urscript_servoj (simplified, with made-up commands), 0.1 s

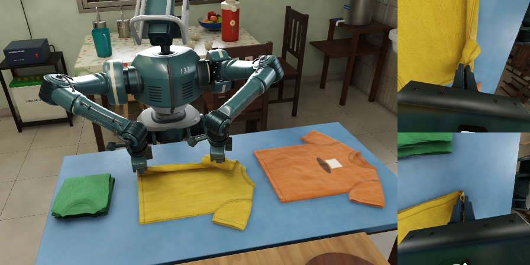R joints -66 147 57 102 125 -81 -35, 383 -154 841, -37 0 -93, -93 1 37, 5. L joints 111 20 -117 83 -53 93 -54, 435 117 874, -38 12 -92, -88 27 40, 4. Torso joints 266. Base. Camera 1388 -120 1578, -84 15 -52, 20 98 -4
right: servoj([-1.1556, 2.5588, 1.0020, 1.7743, 2.1874, -1.4064, -0.6136])
right: rq_move(245)
left: servoj([1.9342, 0.3536, -2.0394, 1.4451, -0.9307, 1.6285, -0.9389])
left: rq_move(246)
set_torso([0.266])
set_base([0.000, 0.000, 0.0000])

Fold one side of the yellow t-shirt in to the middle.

right: servoj([-1.1592, 2.5611, 1.0016, 1.7688, 2.1868, -1.4059, -0.6167])
right: rq_move(239)
left: servoj([1.9271, 0.3402, -2.0421, 1.4260, -0.9391, 1.6386, -0.9587])
left: rq_move(254)
